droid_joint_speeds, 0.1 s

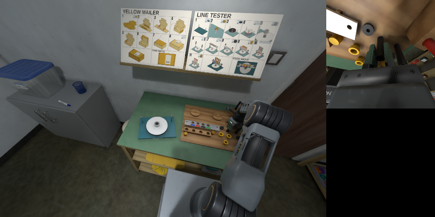R joints 21 55 79 1 46 -58, 567 -193 67, 0 1 -100, 59 -81 -1, 19. Torso joints 548. Base. Camera 17 184 774, 65 15 -74, 22 -98 0

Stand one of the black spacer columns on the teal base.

[0.00, -0.15, 0.05, 0.00, 0.10, 0.00, 0.91, 0.000, 0.000, 0.000, 0.00]
